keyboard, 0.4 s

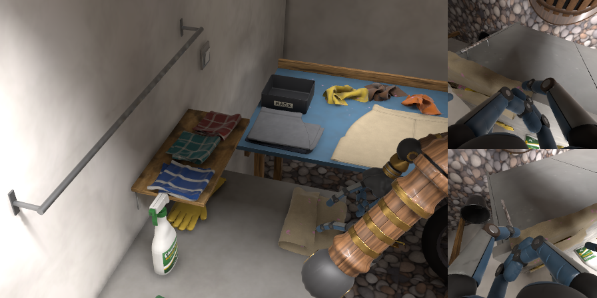R 431 1293 1402, -52 85 -7, -83 -53 -20, 113, tips 0 -20 177, -25 0 112, 0 113 177, 17 0 145. L 356 1286 1185, -30 90 32, 59 44 -68, 105, tips 0 12 177, -25 0 112, 0 -113 177, 17 0 144. Base. Camera 2206, -1 59 81, 100 1 0

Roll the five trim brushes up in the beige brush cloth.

R> d1 f1 s4 i4 q8 l1 x1 L> d2 f3 w4 k2 e11 j4 x1
